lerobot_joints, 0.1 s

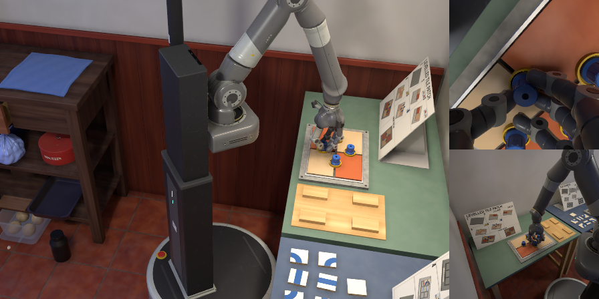R joints 4 28 -9 130 4 26 -34, 450 -89 58, 0 0 -100, 100 8 0, 18, tips 0 -20 175, 30 11 178, 0 21 178, -30 -3 172. Torso joints 823. Base. Camera -595 -1475 1390, 31 71 -63, 92 -40 1
{"j1.pos": 4.2, "j2.pos": 28.0, "j3.pos": -9.3, "j4.pos": 130.2, "j5.pos": 4.3, "j6.pos": 26.1, "j7.pos": -33.8, "grip.pos": 12, "thumb_x.pos": 0.0, "thumb_y.pos": -20.3, "thumb_z.pos": 174.7, "index_x.pos": 30.3, "index_y.pos": 11.4, "index_z.pos": 177.5, "middle_x.pos": 0.0, "middle_y.pos": 20.6, "middle_z.pos": 177.8, "ring_x.pos": -30.3, "ring_y.pos": -3.2, "ring_z.pos": 172.5, "t1.pos": 823.3, "forward.pos": 0.0, "left.pos": 0.0, "turn_left.pos": 0.0}

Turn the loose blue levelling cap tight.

{"j1.pos": -1.6, "j2.pos": 28.1, "j3.pos": -15.7, "j4.pos": 130.8, "j5.pos": 11.8, "j6.pos": 26.7, "j7.pos": -15.1, "grip.pos": 2, "thumb_x.pos": 0.0, "thumb_y.pos": 0.6, "thumb_z.pos": 165.0, "index_x.pos": 30.3, "index_y.pos": -2.4, "index_z.pos": 171.7, "middle_x.pos": 0.0, "middle_y.pos": 4.9, "middle_z.pos": 171.9, "ring_x.pos": -30.3, "ring_y.pos": -3.0, "ring_z.pos": 172.5, "t1.pos": 823.4, "forward.pos": 0.0, "left.pos": 0.0, "turn_left.pos": 0.0}
